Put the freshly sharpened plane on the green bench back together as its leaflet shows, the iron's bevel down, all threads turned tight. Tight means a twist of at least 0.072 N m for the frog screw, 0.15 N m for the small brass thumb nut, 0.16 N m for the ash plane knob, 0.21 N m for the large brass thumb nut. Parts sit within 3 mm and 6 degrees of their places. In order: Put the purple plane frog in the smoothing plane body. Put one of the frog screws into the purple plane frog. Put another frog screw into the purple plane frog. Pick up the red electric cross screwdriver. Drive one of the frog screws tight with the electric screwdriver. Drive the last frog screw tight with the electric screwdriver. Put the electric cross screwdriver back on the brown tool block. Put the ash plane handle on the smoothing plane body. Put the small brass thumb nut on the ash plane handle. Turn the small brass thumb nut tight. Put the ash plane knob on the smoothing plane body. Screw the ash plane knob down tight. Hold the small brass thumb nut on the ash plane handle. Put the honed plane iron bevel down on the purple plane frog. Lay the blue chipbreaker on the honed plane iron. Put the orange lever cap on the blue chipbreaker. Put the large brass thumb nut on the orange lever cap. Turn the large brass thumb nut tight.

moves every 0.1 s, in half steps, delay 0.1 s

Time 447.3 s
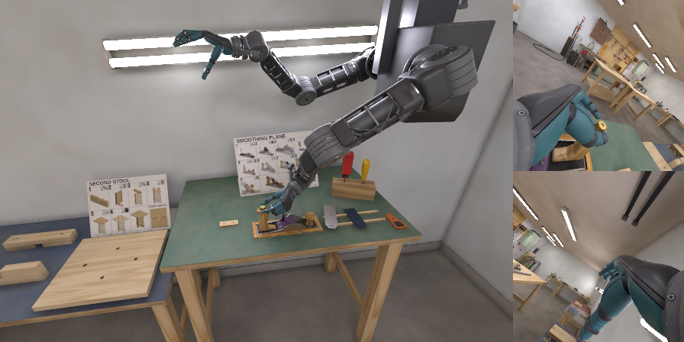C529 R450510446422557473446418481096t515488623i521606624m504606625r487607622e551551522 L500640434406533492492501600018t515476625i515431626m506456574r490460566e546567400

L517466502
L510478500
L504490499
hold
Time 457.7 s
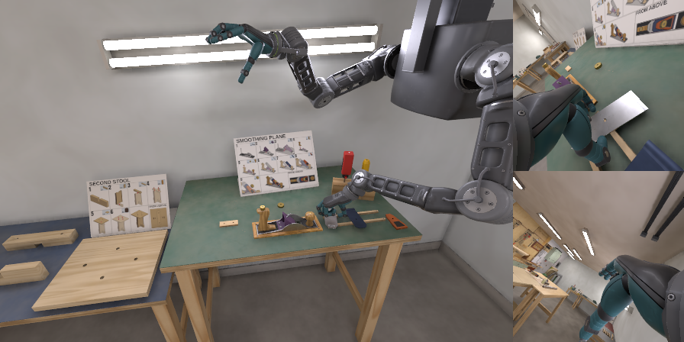C529 R483510411430557457452418470096t515488623i521606624m504606625r487607622e566551507 L570668445499600500598501481034t515487609i515420610m506456574r490460566e635592361

L499510498
L502508499
hold
Li500498502
hold
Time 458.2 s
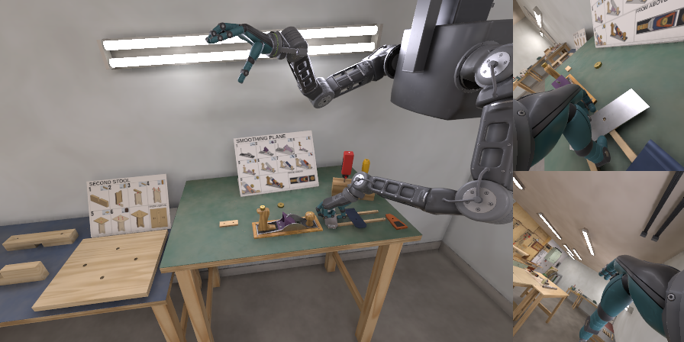C529 R483510411430557457452418470096t515488623i521606624m504606625r487607622e566551507 L570669445497600500598503480033t515487609i516421609m506456574r490460566e636593361

Li499497502
L502504499t501494498i501504499
L502502499
L502500499
Lt500500499i500500499
Lt500498499i500502498m500500499r500500499
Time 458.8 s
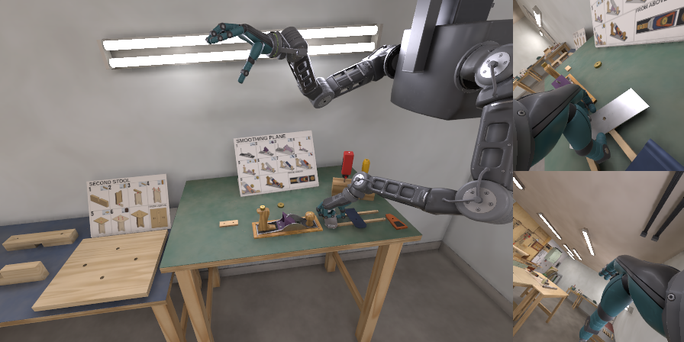C529 R483510411430557457452418470096t515488623i521606624m504606625r487607622e566551507 L570669445498600500598502480028t516483607i516423608m506456574r490460566e636593361

Lt500496499i500505498m500500497r500500497
hold
Lt500495499m500500497r500500497
Lm500500497r500500497
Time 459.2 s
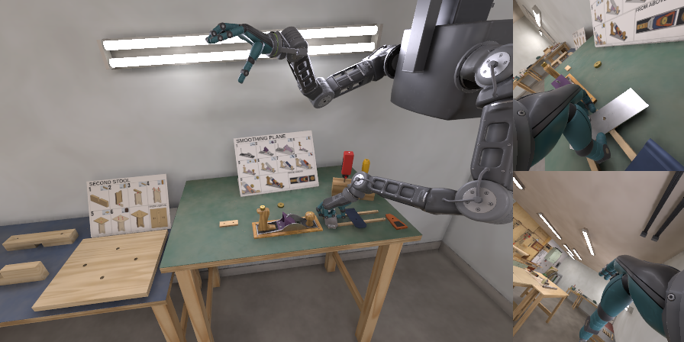C529 R483510411430557457452418470096t515488623i521606624m504606625r487607622e566551507 L570669445498600500598502480028t516483607i516423608m506456572r490460563e635593361

L500498500500498500500m500500497
L502498496500490500500i501506499m500500497r500500497
L501500492500482500500
L502500489500476500500m500500497r500499497
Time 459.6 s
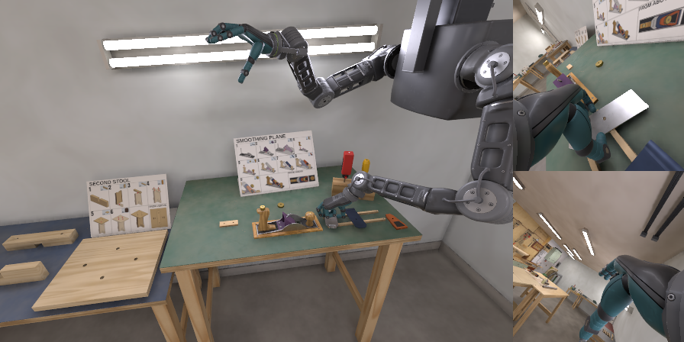C529 R483509411430557457452418470096t515488623i521606624m504606625r487607622e566551507 L570669444498600500599502485028t516482607i516423608m506456568r490460559e636593362

L502500489500476500500
Lm500500497r500499498
hold
hold
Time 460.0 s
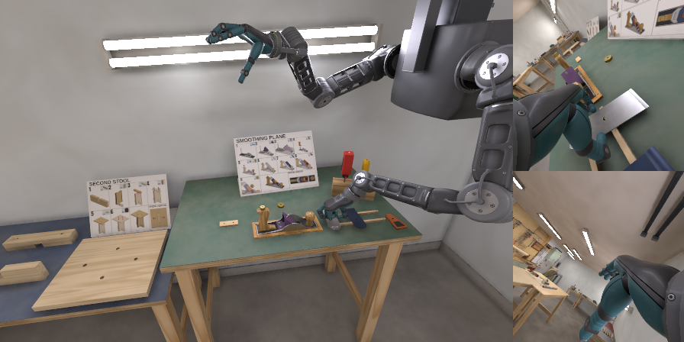C529 R483510411430557457452418470096t515488623i521606624m504606625r487607622e566551507 L570669443498600500600502497028t516482607i516423608m506456564r490459557e639595364

Lt500496499i500504499m500499499r500499500
Lt500499500i500501500m500499500
Lt500501500i500499500m500500501r500501500
L500500500500498500500t500503502i500497502r500501500
Lt499504503i499496503
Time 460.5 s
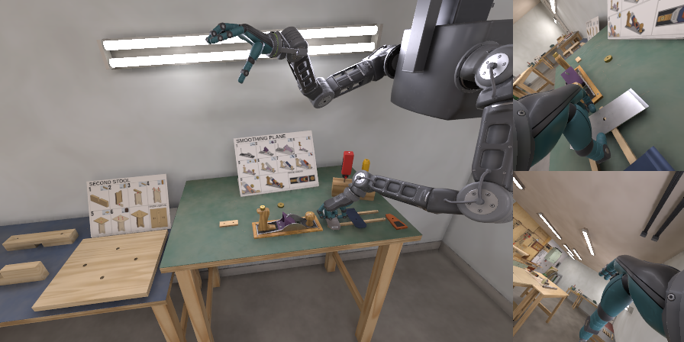C529 R483510411430557457452418470096t515488623i521606624m504606625r487607622e566551507 L570669443498600500600502497029t516483607i516423608m506456564r490458556e639595364

Lt499503502i499497502m500501504r500501504
Lm500500506r500501505
Lm500500506r500501506
Lm500500505r500500505
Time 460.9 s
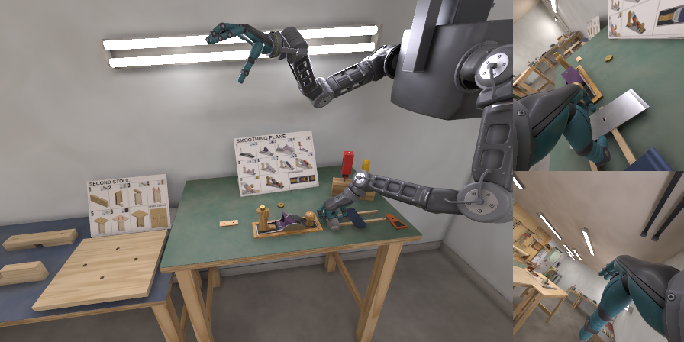C529 R483510411430557457452418470096t515488623i521606624m504606625r487607622e566551507 L570669443498600500600502498034t515487610i515419611m506456569r490460561e639595364

L500504500m500500504r500500504
L499508498
hold
L500502500r500500501
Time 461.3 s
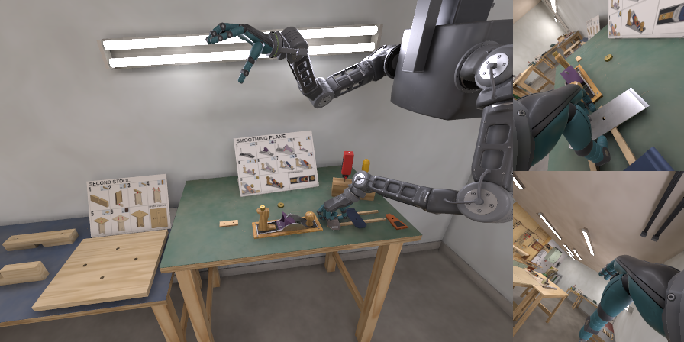C529 R483510411430557457452418470096t515488623i521606624m504606625r487607622e566551507 L570670443498600500600502498034t515487610i515419611m506456574r490460565e639595364

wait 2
Lt501496497i501505497
hold
Lt501496498i501504498
Lt500499500i500501500
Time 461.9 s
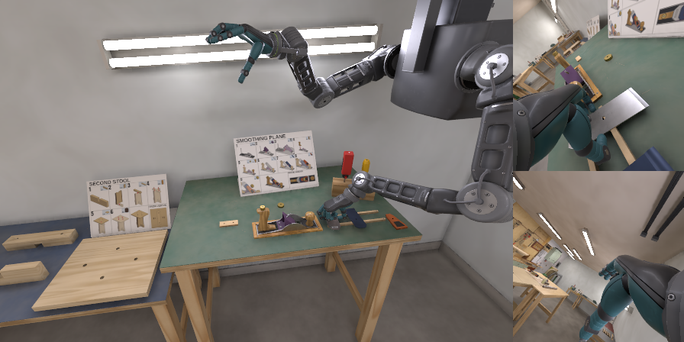C529 R483510411430557457452418470096t515488623i521606624m504606625r487607622e566551507 L570670443498600500600502498030t516484607i516422608m506456574r490460566e639595364

Lt499496501i500504500m500500498r500500498
Lt500493500i501507499m500500497r500500497
Lm500500497r500500497
Li501507498m500500497r500500497
Lm500500497r500500497
Lt501492497i501507497m500500497r500500497
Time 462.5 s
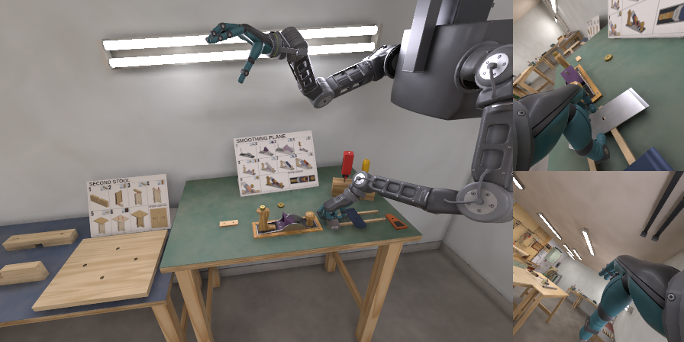C529 R483510411430557457452418470096t515488623i521606624m504606625r487607622e566551507 L570670443498600500600502498028t516483608i516423609m506456570r490460563e639595364

Lt501496498i501503499m500500497r500500497
Lm500500497r500499498
Li500503499m500500499r500498500
hold
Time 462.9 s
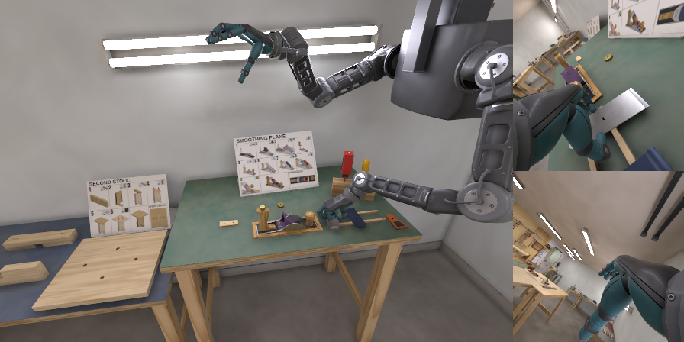C529 R483510411430557457452418470096t515488623i521606624m504606625r487607622e566551507 L570670443498600500600502498028t516482607i516424608m506456566r490459559e639595364

hold
Lm500500502r500500501
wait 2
L500494500
L500486500
L500480500
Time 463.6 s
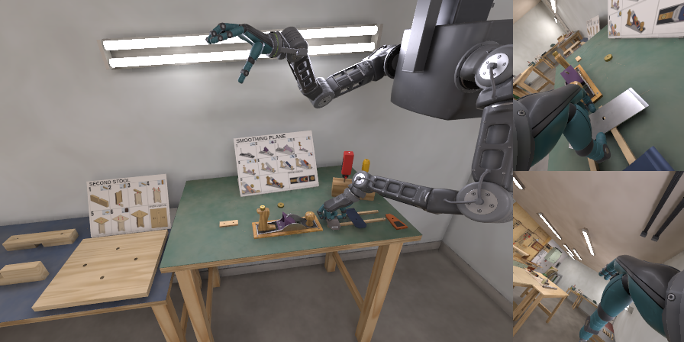C529 R483510411430557457452418470096t515488623i521606624m504606625r487607622e566551507 L570670443498600500600502498028t516482607i516423608m506456568r490458560e639595364

L500478500t500496499i501505499e491494492
L498476501
L498472501t500495499
L501470502i501506499m500500499
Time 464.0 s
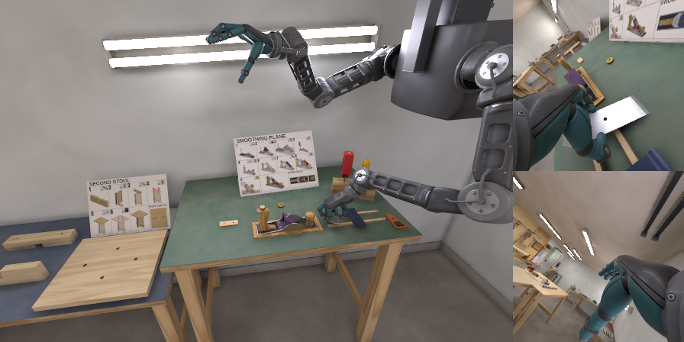C529 R483510411430557457452418470096t515488623i521606624m504606625r487607622e566551507 L570666443498600500600502498028t517482607i516423608m506456568r490458560e638594362

L502466499
L500464500t500493499i501507498m500500498r500500498
L500462500t500492498i501508497m500499498
L500448503500502500500
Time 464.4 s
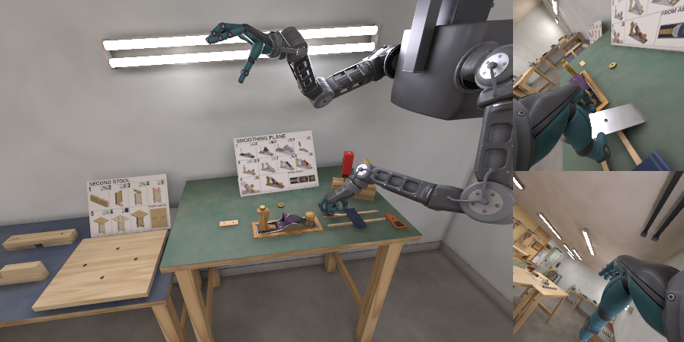C529 R483510411430557457452418470096t515488623i521606624m504606625r487607622e566551507 L571659443498600500600502498028t517482607i517424608m506456567r490458560e638593361

L498438501t500491498i501509497m500499498r500499498
L500454500
L500480500
hold
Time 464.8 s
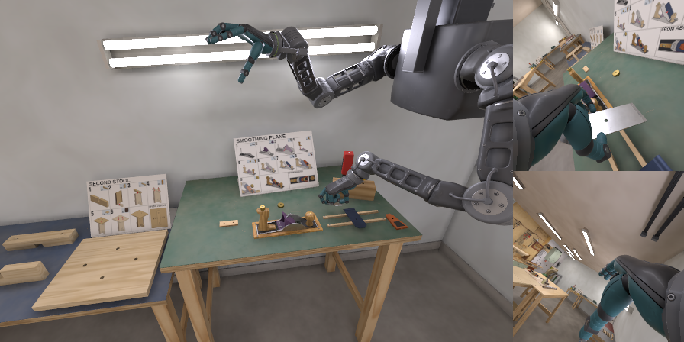C529 R483509411430557457452418470096t515488623i521606624m504606625r487607622e566551507 L571649443498600500600502497028t517482607i516424608m506455564r490457557e637592359

hold
Lm500500499r500500499
hold
B496500500
B484500500
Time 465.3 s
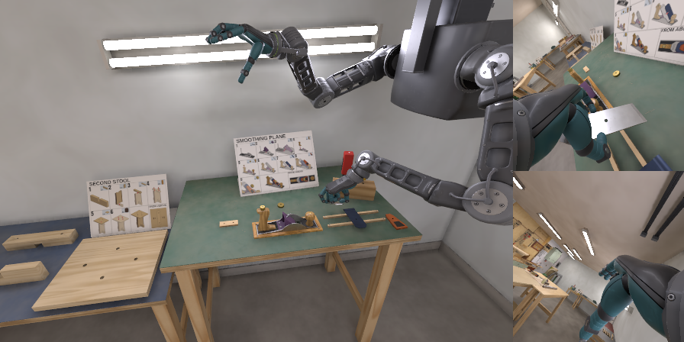C529 R483510411430557457452418470096t515488623i521606624m504606625r487607622e566551507 L571649443498600500600502497028t517482607i516424608m506455563r490457556e637592359

B471500500
B463500500
B469500500
B483500500
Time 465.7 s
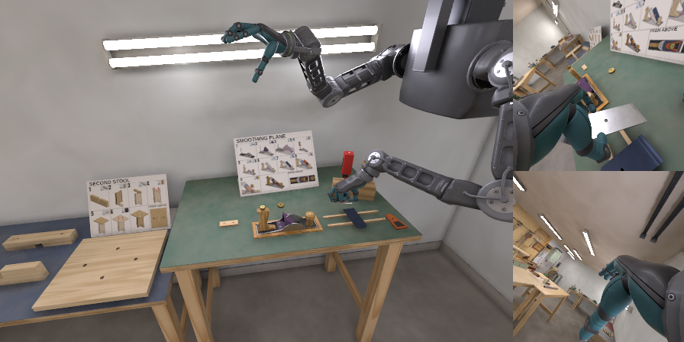C529 R494510412430557457451418470096t515488623i521606624m504606625r487607622e575551508 L582649444498600500600502497028t517482607i516424608m506455563r490457556e647592360

hold
hold
hold
hold
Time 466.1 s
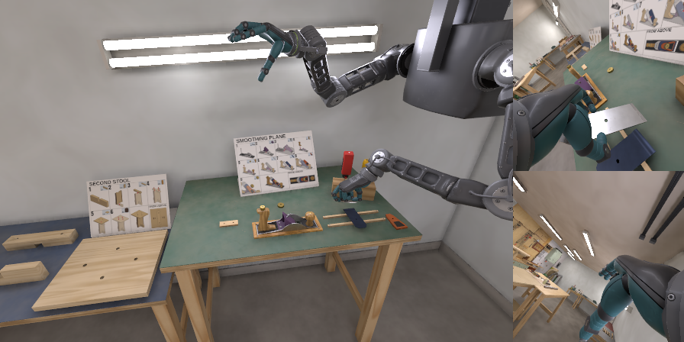C529 R496509413430557457452418470096t515488623i521606624m504606625r487607622e579551508 L584649444498600500600502497028t517482607i516424608m506455563r490457556e651592360

hold
hold
L476492495498516501500
L451484492496530501500
L432478486494538502500
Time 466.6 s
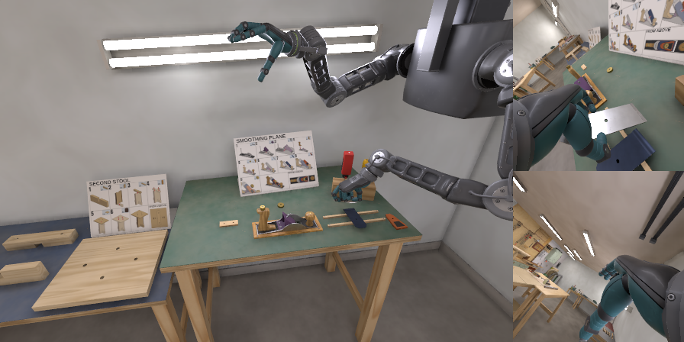C529 R496510413430557457451418470096t515488623i521606624m504606625r487607622e579551508 L583649444498600500600502494028t517483607i516424608m506455563r490457556e650591360

L434480489497540502500
L438482487497540502500
L438480487497540502500e449460479
L436480488494540502500e447458483
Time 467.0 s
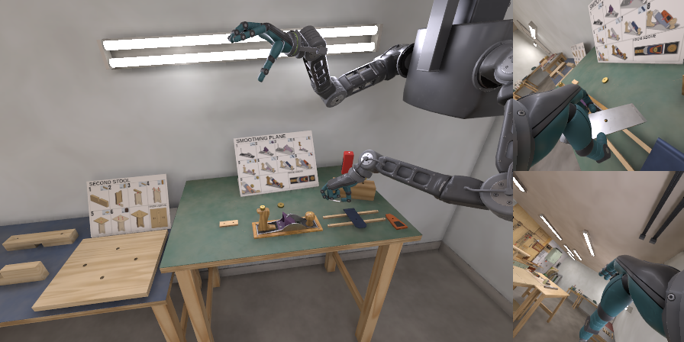C529 R496510413430557457452418470096t515488623i521606624m504606625r487607622e579551508 L570645442496600496594502467028t517482607i516424608m506455563r490457556e641585355

L436480488497540502500e448458487
L437480490497540502500e452458489
L438480487497540502500e451456492
L439480489497540502500e450456497
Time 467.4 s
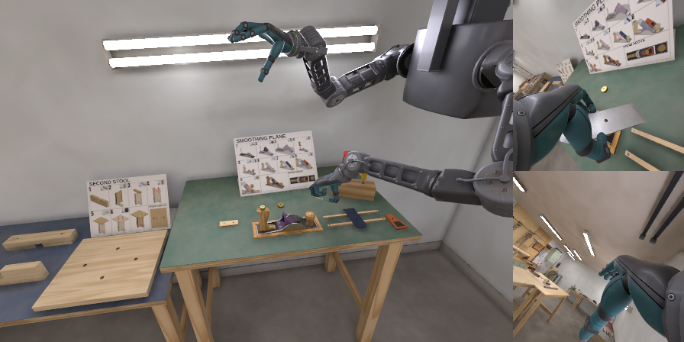C529 R496510413430557457452418470096t515488623i521606624m504606625r487607622e579551508 L557641439493600494581502442028t517482607i516424608m506455563r490457556e630577352

L437482490498538504500e453456501
L437482490496538505500
L438480487496540505500
L438480487498540504500
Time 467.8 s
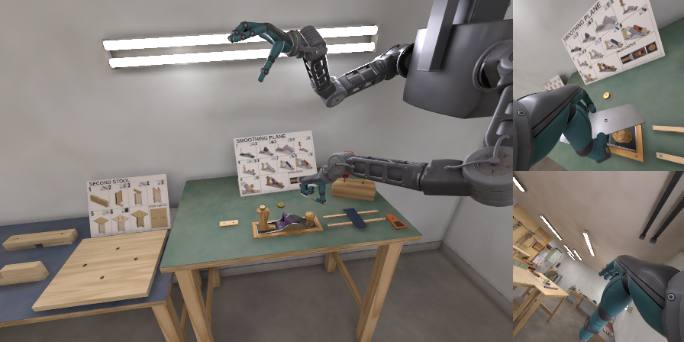C529 R496510413430557457452418470096t515488623i521606624m504606625r487607622e579551508 L545638437489599493562501422028t517482607i516424608m506455563r490457556e620568353

L438480487499540506500
L437480490499540506500
L437482490498540507500
L436490488496540505500
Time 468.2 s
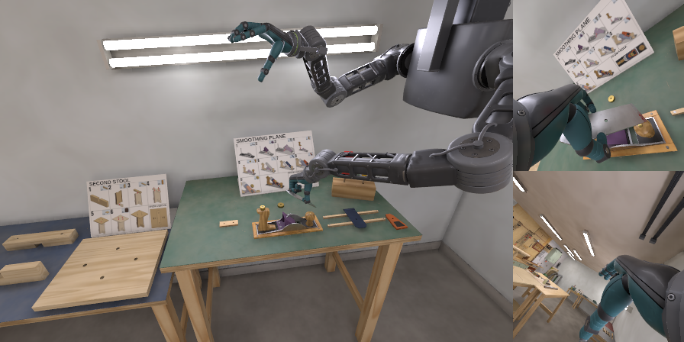C529 R496510413430557457452418470096t515488623i521606624m504606625r487607622e579551508 L532634435484599495538501408028t517482607i516424608m506455563r490457556e612562356

L442504489498538507500
L460538493498526504500
L480566497500512503500
L497562500498504501500
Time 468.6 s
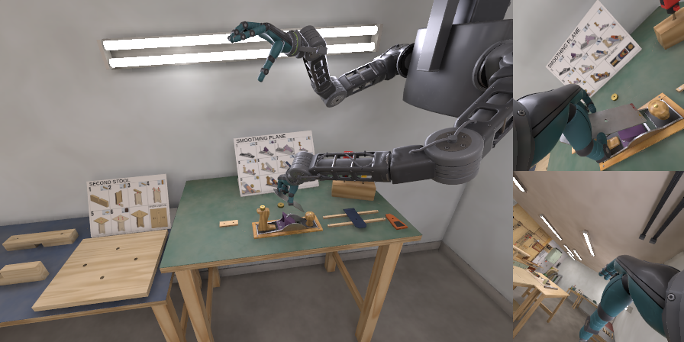C529 R496509412430557457452418470096t515488623i521606624m504606625r487607622e579551508 L520635433480598497515500401028t517483607i516424608m506455563r490457556e606563367

L499534498
L496510498
L497502500500500500500
hold
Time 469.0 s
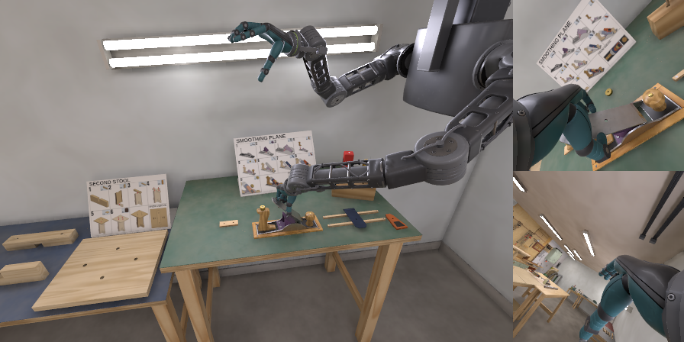C529 R496510412430557457452418470096t515488623i521606624m504606625r487607622e579551508 L520644432479598497513500401028t517483607i516424608m506455563r490457556e606567372

hold
hold
L505504504498500501500
L510510507
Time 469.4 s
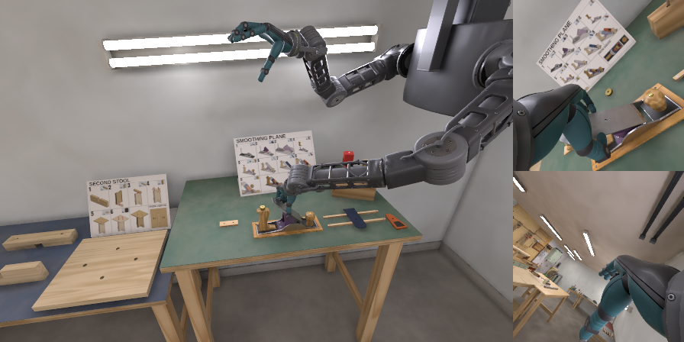C529 R496510413430557457452418470096t515488623i521606624m504606625r487607622e579551508 L520644433479598497513500401028t517483607i516424608m506455563r490457556e606567372

L513516508498500501500
L512520506
L514522505e503504498
L515522506
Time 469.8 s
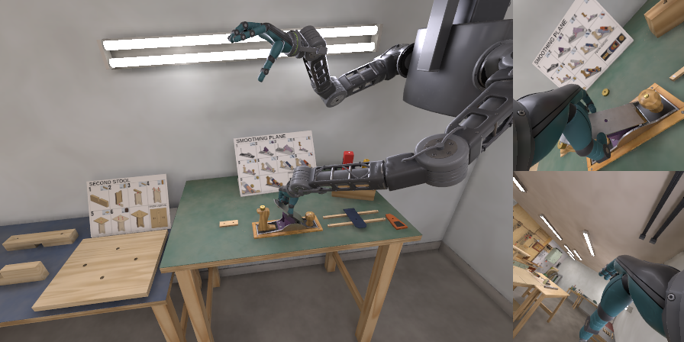C529 R496510413430557457452418470096t515488623i521606624m504606625r487607622e579551508 L522648434479598496513499401028t517483607i516424608m506455563r490457556e607568372

hold
L503504500
hold
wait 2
L502500503496502501500
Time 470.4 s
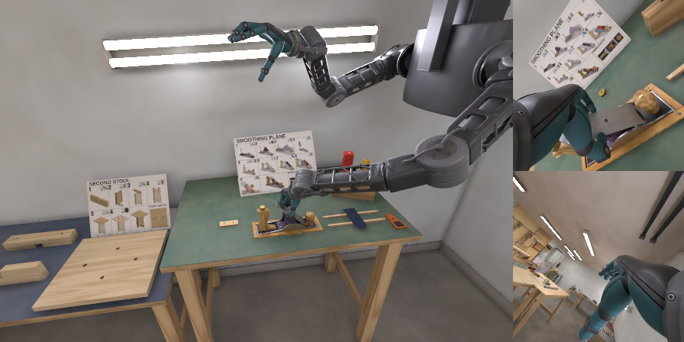C529 R496510413430557457452418470096t515488623i521606624m504606625r487607622e579551508 L524650434479598496513499401028t517483607i516424608m506455563r490457556e607569372

L503502508494504502500
L500504507494504502500
L498504504
L497502502
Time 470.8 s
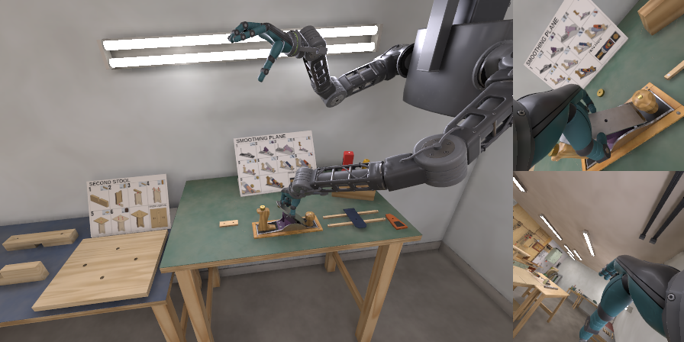C529 R496510413430557457452418470096t515488623i521606624m504606625r487607622e579551508 L524651435477597493510496401028t517483607i516424608m506455563r490457556e607569372

L498502501
L498502501
L497502500
L496502501
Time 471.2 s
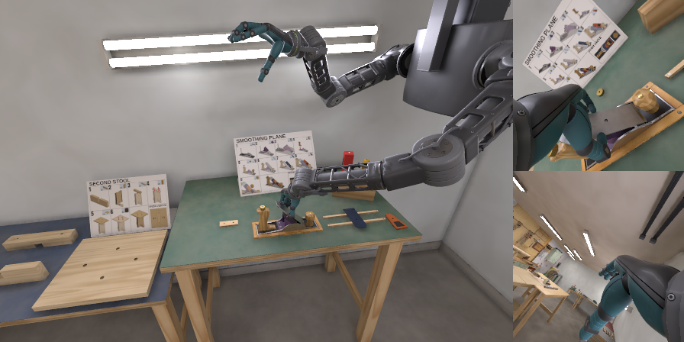C529 R496510412430557457452418470096t515488623i521606624m504606625r487607622e579551508 L524651436477597493510496401028t517482607i516424608m506455563r490457556e606569373

L494504499
hold
hold
hold
